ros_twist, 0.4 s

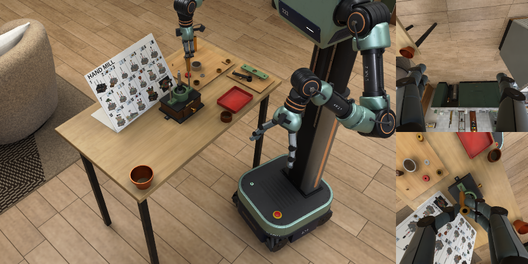R 374 -399 282, 2 5 -100, 22 97 5, 5, tips 0 -10 144, 12 12 146, -12 12 146. L 469 332 411, 44 8 -89, -18 98 0, 126, tips 0 75 145, 12 -74 147, -12 -74 147. Base. Camera 1069 952 1382, -33 -60 -73, -87 50 -2

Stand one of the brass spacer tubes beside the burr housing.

right_twist: {linear: {x: -0.001, y: 0.001, z: -0.040}, angular: {x: 0.00, y: 0.00, z: 0.00}}
right_gripper: {position: 0.000}
right_thumb: {thumb_x: 0.000, thumb_y: 0.000, thumb_z: 0.003}
right_index: {index_x: 0.000, index_y: -0.003, index_z: -0.002}
right_middle: {middle_x: 0.000, middle_y: 0.000, middle_z: 0.000}
left_twist: {linear: {x: 0.000, y: 0.000, z: 0.000}, angular: {x: 0.00, y: 0.00, z: 0.00}}
left_gripper: {position: 0.126}
left_thumb: {thumb_x: 0.000, thumb_y: 0.000, thumb_z: 0.000}
left_index: {index_x: 0.000, index_y: 0.000, index_z: 0.000}
left_middle: {middle_x: 0.000, middle_y: 0.000, middle_z: 0.000}
cmd_vel: {linear: {x: 0.000, y: 0.000}, angular: {z: 0.000}}
